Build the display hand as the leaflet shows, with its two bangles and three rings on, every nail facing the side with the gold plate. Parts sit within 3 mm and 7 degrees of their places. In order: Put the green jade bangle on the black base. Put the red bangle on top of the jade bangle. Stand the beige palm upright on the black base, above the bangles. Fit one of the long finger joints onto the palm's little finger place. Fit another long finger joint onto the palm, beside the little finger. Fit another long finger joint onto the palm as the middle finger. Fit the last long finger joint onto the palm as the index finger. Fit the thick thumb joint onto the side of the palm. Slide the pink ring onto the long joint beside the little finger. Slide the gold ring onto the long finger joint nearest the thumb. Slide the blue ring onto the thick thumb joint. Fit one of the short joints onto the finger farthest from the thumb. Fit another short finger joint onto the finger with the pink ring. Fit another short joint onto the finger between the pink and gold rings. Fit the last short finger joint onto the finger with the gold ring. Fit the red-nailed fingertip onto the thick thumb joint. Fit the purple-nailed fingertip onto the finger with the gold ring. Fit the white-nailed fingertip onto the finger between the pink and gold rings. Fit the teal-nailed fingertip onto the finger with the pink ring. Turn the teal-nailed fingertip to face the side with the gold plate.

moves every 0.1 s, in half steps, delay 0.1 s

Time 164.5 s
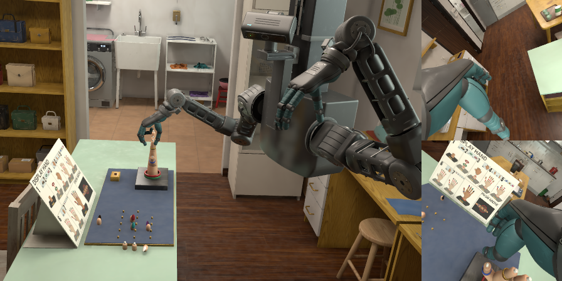C521 R448684706499600494403497475030t514524624i523569625m506569625r490540566e550674740 L559579499501600500589499545096t515512623i521394624m504394625r487393622e630603492

R499534381502482501500
R498536383502482501500
R498540383499482502500
R501542382499480502500
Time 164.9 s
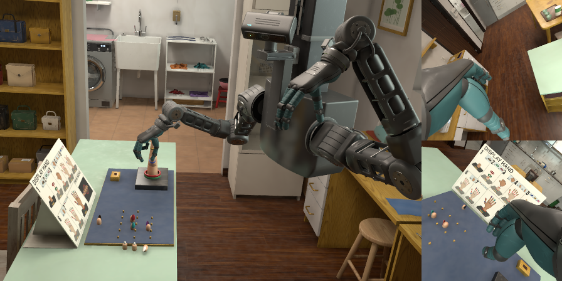C521 R448693677499600495408497460030t514524624i523569625m506569625r490540566e542674739 L559579499501600500589499545096t515512623i521394624m504394625r487393622e630603492

R501542382502480501500
R500544384502482501500
R499546386502482501500
R499548386500482500500e453532444
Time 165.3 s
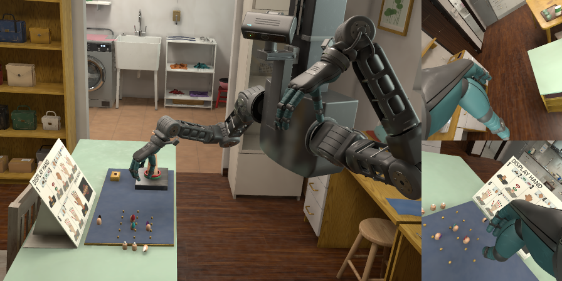C521 R448701655499600497414498449030t514524624i523569625m506569625r490540566e530677733 L559579499501600500589499545096t515512623i521394624m504394625r487393622e630603492

R499550386500482500500e460538432
R501554387501482503500
R500556388501484503500
R500558391500486500500
